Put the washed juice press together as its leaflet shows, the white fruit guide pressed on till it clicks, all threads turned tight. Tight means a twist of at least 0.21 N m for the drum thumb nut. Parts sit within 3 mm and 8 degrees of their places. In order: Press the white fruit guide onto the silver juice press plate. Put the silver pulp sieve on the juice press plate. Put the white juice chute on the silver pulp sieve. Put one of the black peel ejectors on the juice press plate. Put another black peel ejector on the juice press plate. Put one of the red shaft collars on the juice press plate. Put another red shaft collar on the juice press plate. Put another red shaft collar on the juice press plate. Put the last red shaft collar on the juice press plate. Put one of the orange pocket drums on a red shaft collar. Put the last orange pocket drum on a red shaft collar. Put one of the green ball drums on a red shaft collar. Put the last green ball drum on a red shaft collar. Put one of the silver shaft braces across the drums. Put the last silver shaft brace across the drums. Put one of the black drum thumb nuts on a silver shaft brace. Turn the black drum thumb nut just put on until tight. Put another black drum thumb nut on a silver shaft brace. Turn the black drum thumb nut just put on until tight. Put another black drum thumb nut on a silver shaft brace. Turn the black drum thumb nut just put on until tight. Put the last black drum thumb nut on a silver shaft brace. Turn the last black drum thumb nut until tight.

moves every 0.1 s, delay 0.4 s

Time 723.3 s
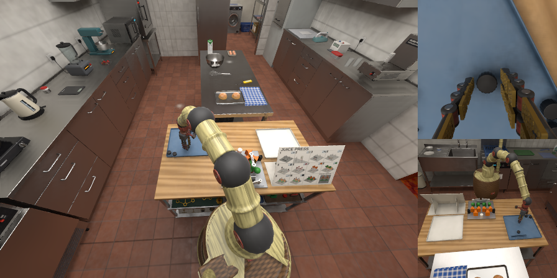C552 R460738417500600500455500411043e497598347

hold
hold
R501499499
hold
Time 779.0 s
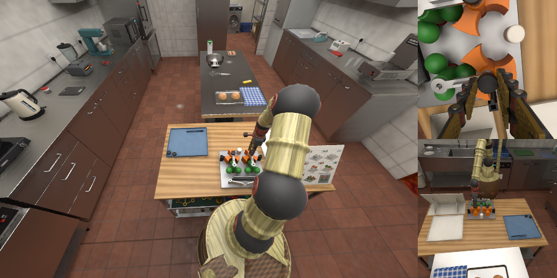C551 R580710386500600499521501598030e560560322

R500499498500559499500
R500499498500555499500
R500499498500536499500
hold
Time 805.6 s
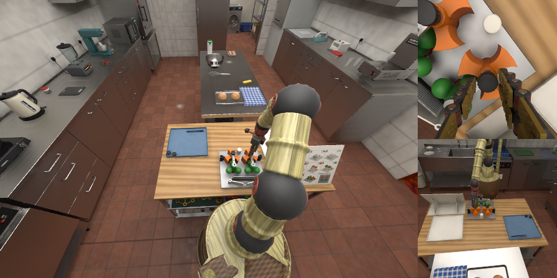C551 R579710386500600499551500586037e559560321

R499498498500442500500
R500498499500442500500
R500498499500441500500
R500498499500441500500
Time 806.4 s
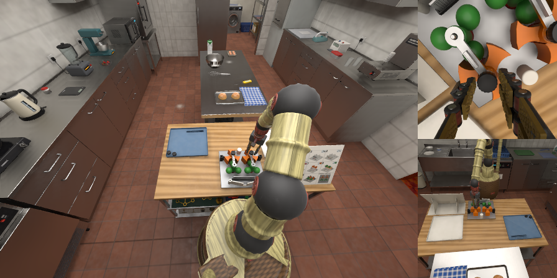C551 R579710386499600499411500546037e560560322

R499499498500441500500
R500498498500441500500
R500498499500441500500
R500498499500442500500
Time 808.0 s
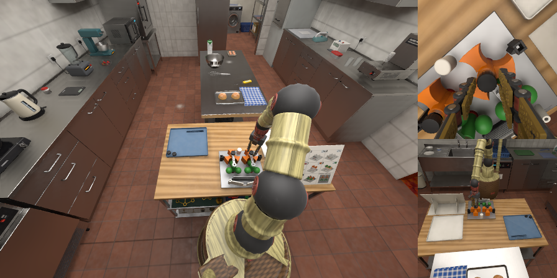C551 R580710386500600499581500441037e560560322

hold
hold
hold
hold
hold
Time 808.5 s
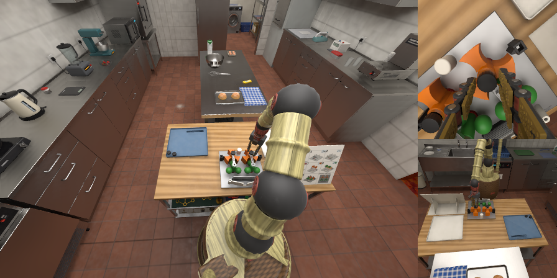C551 R580710386500600499581500441036e560560322

hold
R500498498500512500500
R500498498500534500500
R500498498500552500500
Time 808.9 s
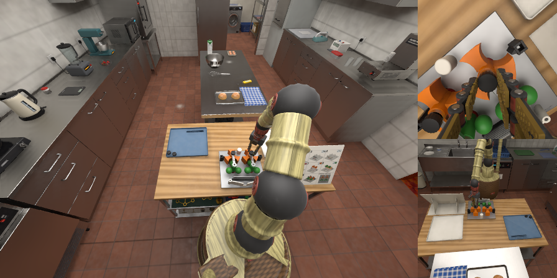C551 R580710386500600499581500441030e560560322

R500498498500559500500
R500498498500559500500
R500498498500559500500
R500498498500559500500
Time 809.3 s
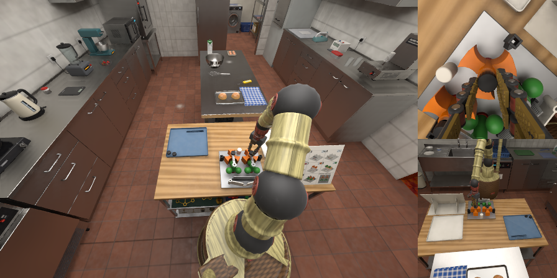C551 R580710386500600499561500420030e560560321

R500499498500560500500
R500499498500560500500
R500499498500559500500
R500499498500559500500
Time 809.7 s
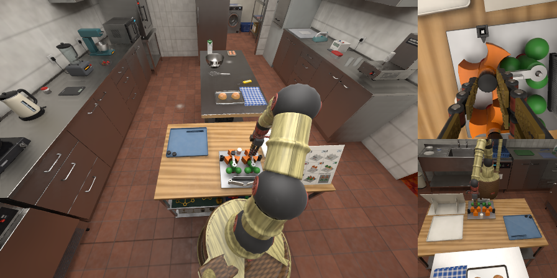C551 R580710386499600499484499401030e560560321

R500499498500559500500
R500499498500560500500
R500499498500560500500
R499499498500560500500
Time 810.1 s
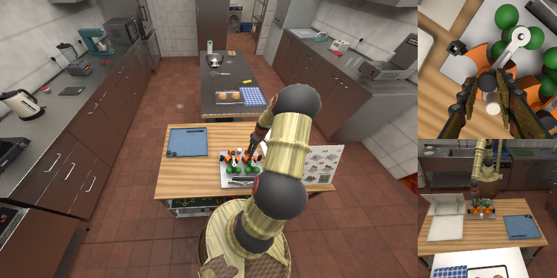C551 R580710386500600500417499444030e560560321

R499499498500559500500
R500499498500559500500
R500499498500559500500
R500499498500560500500
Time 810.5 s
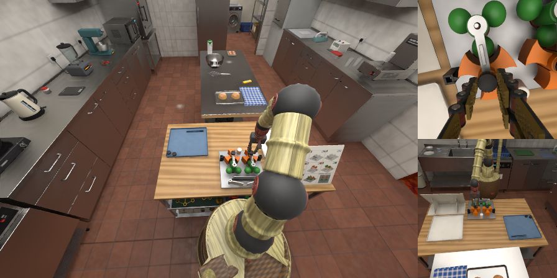C551 R580710386500600500403500523030e560560321

R500499498500560500500
R500499498500560500500
R500499498500560500500
R500499498500560500500
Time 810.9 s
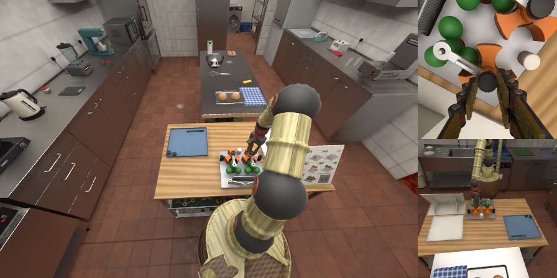C551 R580710386500600499450501587030e560560322

R500500499501561500500
R500500499500561500500
R500500498500561499500
R500500499500560499500
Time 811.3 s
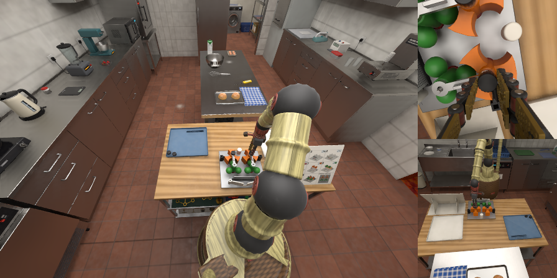C551 R580710386500600499528501596030e560560322

R500501499500560500500
R500501498500548500500
R500501498500527500500
hold
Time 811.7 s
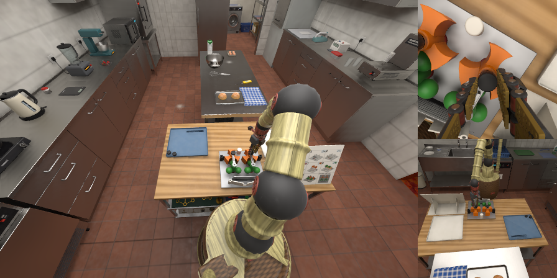C551 R580710386500600499590500544030e560560322

hold
hold
R500501499500500500512
hold
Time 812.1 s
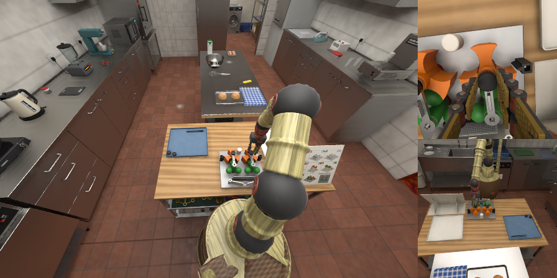C551 R580710386500600499600500493029e560560322

hold
hold
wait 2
R499497498500488500500
R499497498500467500500
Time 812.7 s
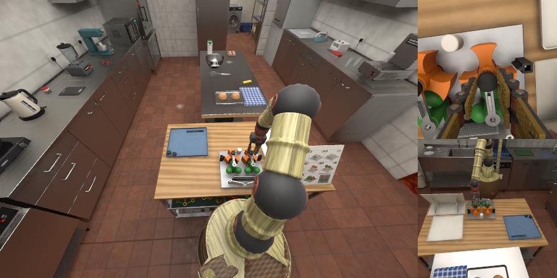C551 R580710386500600499600500492035e560560322

R500498499500449500500
R500498499501442500500
R500498499500441500500
R499497498500441500500
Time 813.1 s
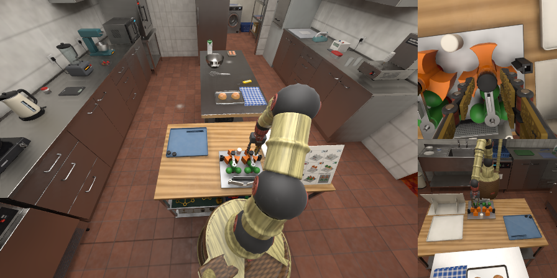C551 R579710386500600499600500497041e560560322

R499498499500441500500
R499498499500442500500
R500498499500442500500
R500498499500442500500
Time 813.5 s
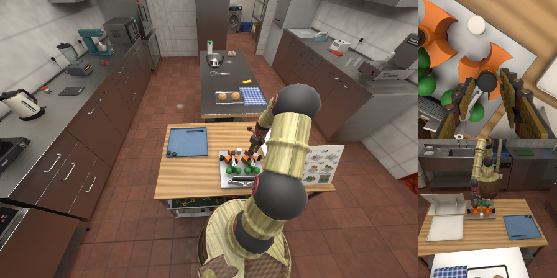C551 R580710386500600499575501566041e560560322

R500498498500441500500
R500498498500441500500
R500498499500441500500
R500498499500442500500
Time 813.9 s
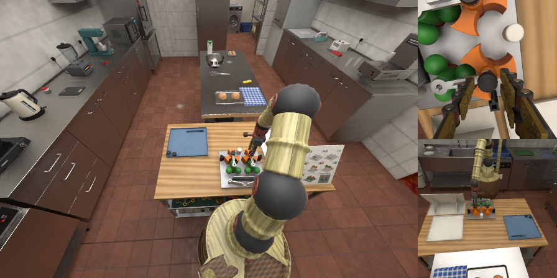C551 R579710386500600499504501600041e559560322

R498491499500453500500
R496479499500474500500
R486471500500488500500
R471473501500489500500
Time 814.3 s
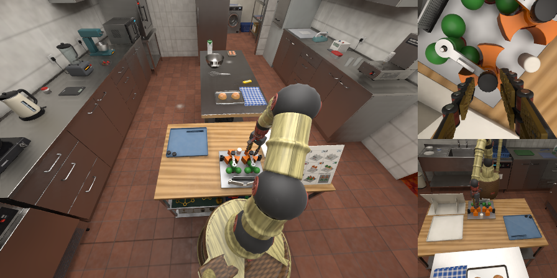C551 R580710386500600499429500571041e560560321

R457481502500484500500
R450489504500481500500
R448495504500480500500
R448497505500480501500
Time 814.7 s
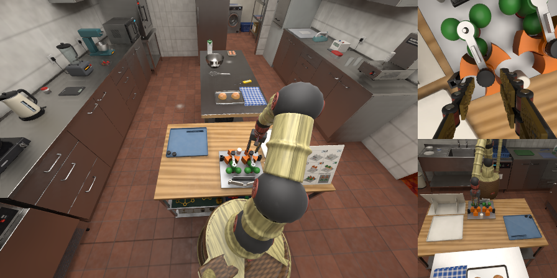C551 R577704386500600499406500533041e557556318

R448498504500480501500
R448498504500480501500
R447499503500480501500
R447499504500480501500
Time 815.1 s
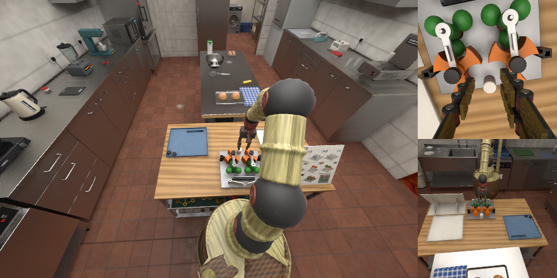C551 R560699388501600499400501509041e549553316

R447499504501479501500
R447499505501479501500
R448499504500480501500
R448499504500480501500
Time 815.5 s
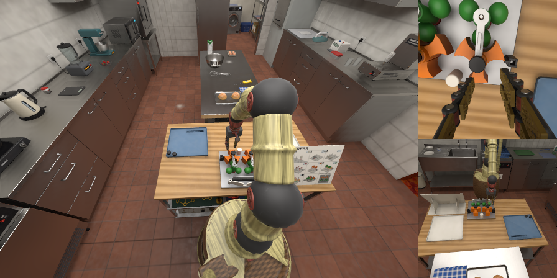C551 R539699390501600499402500481041e540553317

R448499504500480501500
R448499503500480501500
R448498505500480501500
R448499504500479501500
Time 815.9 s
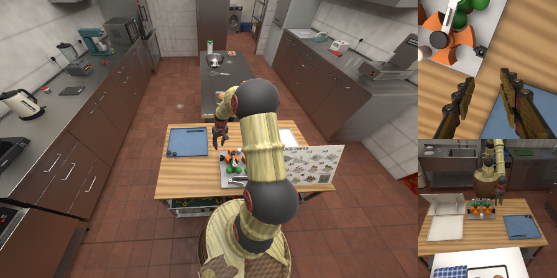C551 R518699392501600500411501454041e531555319

R448499505500479501500
R449499504501480501500
R449498504501480501500
R449498504500480501500
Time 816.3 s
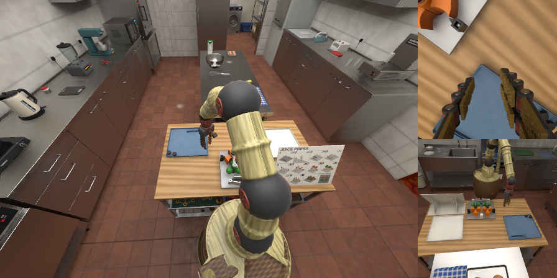C551 R497699394501600499428500431041e522557321

R449498505500480501500
R450499505500480501500
R450499505500480501500
R451500504500480501500
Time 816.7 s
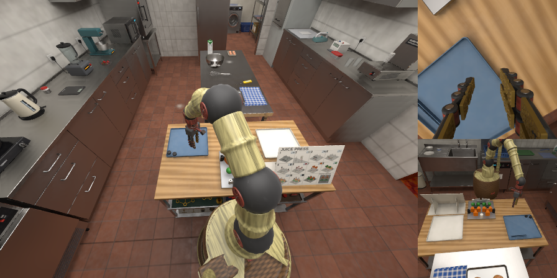C551 R477699396501600500450500413041e512561323

R453503504501481501500
R456508503501482501500
R465517503500485501500
R477526502500491501500
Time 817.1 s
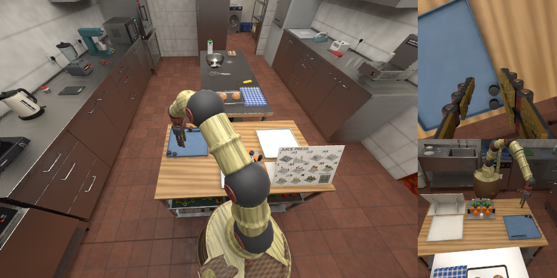C551 R456699398501600499476500403041e501567326

R490534501500496501500
R498537500
R502537499
R503537499501500501500
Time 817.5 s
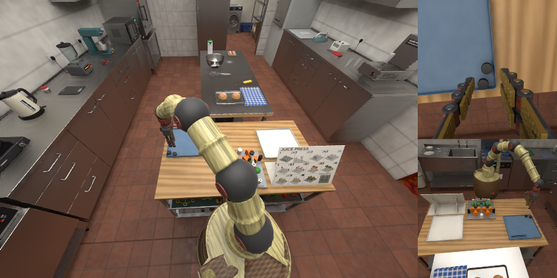C551 R438703400501600500501500400041e491575329

R502532500
R502525500
R501516499
hold
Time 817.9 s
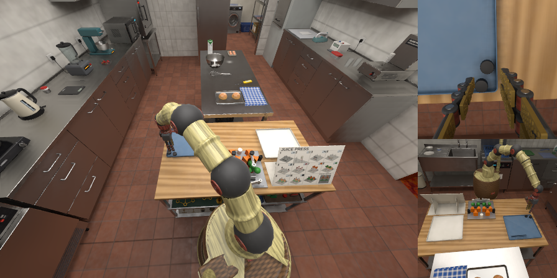C551 R435718400501600499505499400041e487585333

hold
hold
R502498500
hold
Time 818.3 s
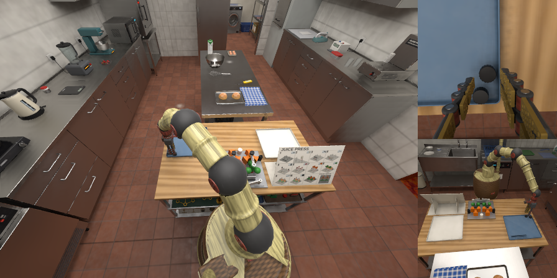C551 R435729400501600500505500400041e485591335

hold
R502498500
hold
hold
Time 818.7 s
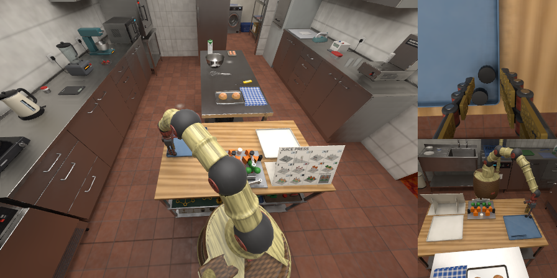C551 R435729400500600500505500400041e485591336

hold
R502504500
R502510500
R503513499
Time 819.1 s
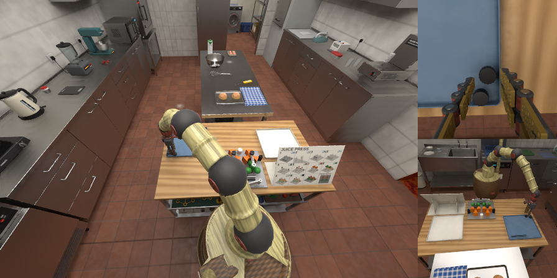C551 R435729400500600500505500400041e485591336

R501510500
R501507499
R501505500
R501502502
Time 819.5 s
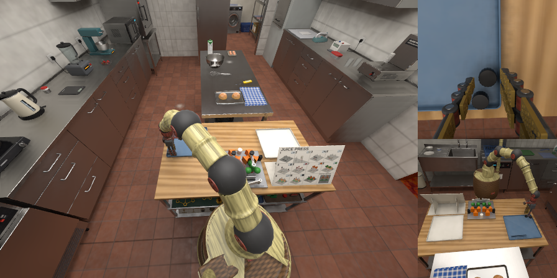C551 R436732400500600500505500400041e485593336

R501500506
R501499507
R501499508
R501498507
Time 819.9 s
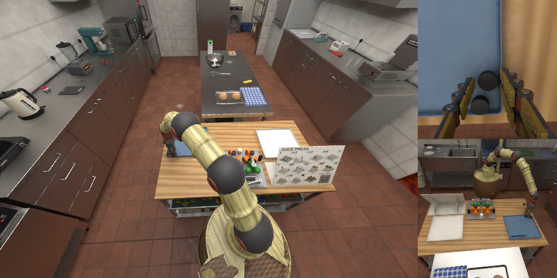C551 R436736400500600500505500400041e484595337

R501497506
R502498501
R502499497
R502501495
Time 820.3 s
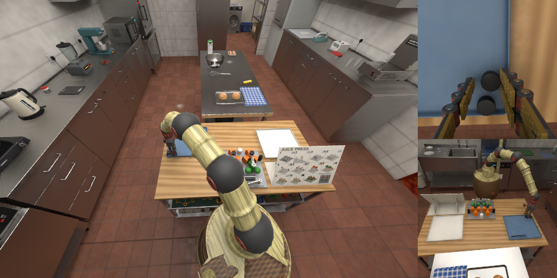C551 R436736403500600500505500400041e484597339

R501503497
hold
R501500499
hold
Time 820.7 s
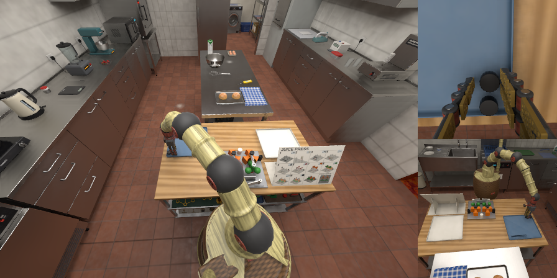C551 R436736404500600500505500400041e484598339

hold
hold
hold
R501498499
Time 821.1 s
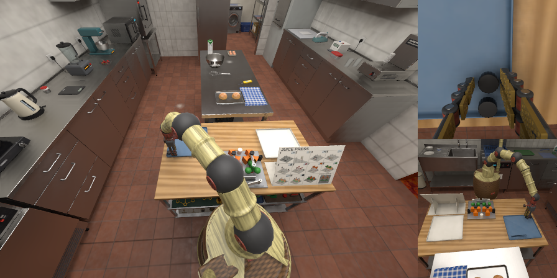C552 R436737403500600500505500400041e484598339

hold
hold
R501498499500500500460
hold
hold
hold
hold
R502498499
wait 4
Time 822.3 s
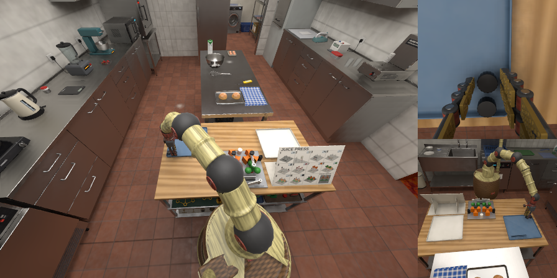C551 R435737403500600500505500400041e484598339

hold
hold
R501492499
R501480499
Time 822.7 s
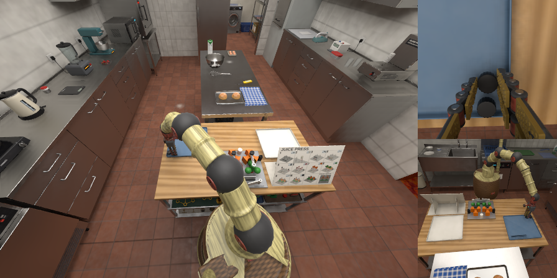C551 R436737403500600500505500400031e484598339

R507470497500499501500
R516467494500496500500
R529471489500493500500
R538475485500490500500
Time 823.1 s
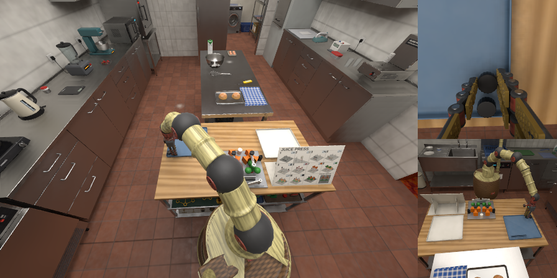C551 R436737403500600500505500400030e484598339

R546479482499489500500
R551483480499487499500
R553484479499487499500
R554486478500486499500
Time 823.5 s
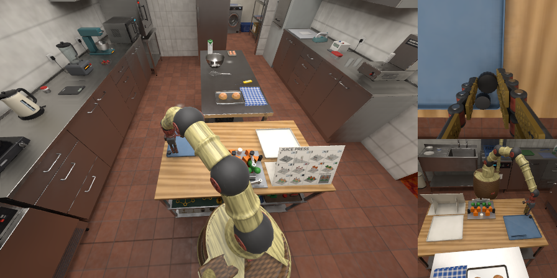C551 R441726401500600501510501401030e489587335

R555486478500486499500
R556486478499486499500
R556486478499486499500
R555486479500486499500
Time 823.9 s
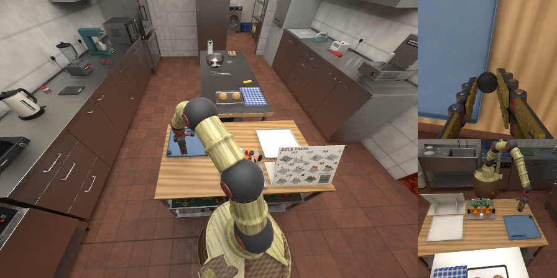C551 R460719393499600500527501404030e500574330

R556486478500486499500
R555485478500486499500
R555486478499486499500
R555486478499485498500
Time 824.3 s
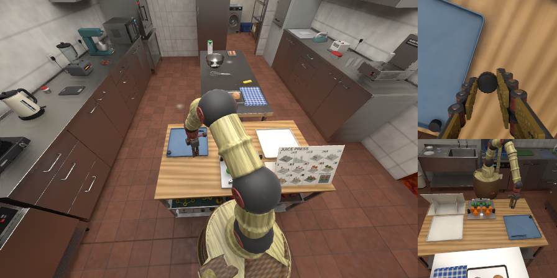C551 R481714385499600500545501411030e512564323

R556486479499485498500
R556486479500486499500
R555487478500486499500
R554487478500486499500
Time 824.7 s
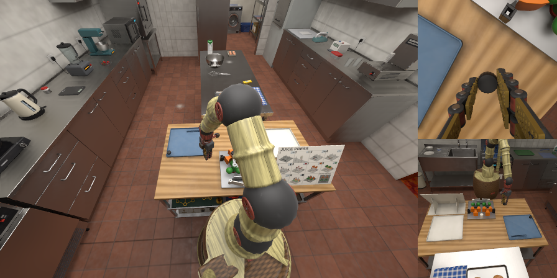C551 R502709376499600501562501421030e524556315

R551491479499487498500
R547496482499488498500
R537502486499491498500
R525508491500494499500
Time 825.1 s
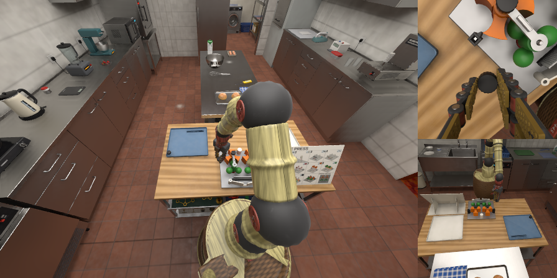C551 R524704368499600501576501435030e534549306

R513509495500497499500
hold
hold
R500498499
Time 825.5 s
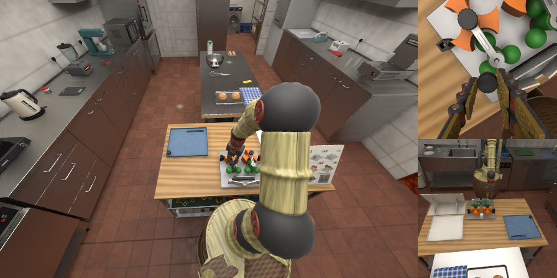C551 R542702361499600500586501448030e541547301

hold
hold
hold
R499499499
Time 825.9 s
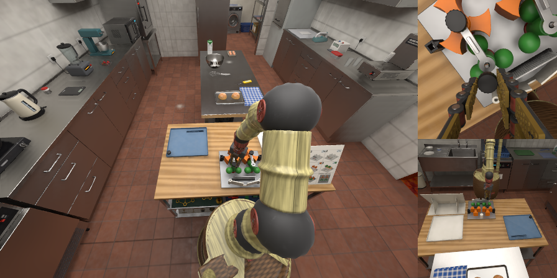C551 R545705359500600500587500451030e543548301

hold
R499499499
hold
hold
R503501504
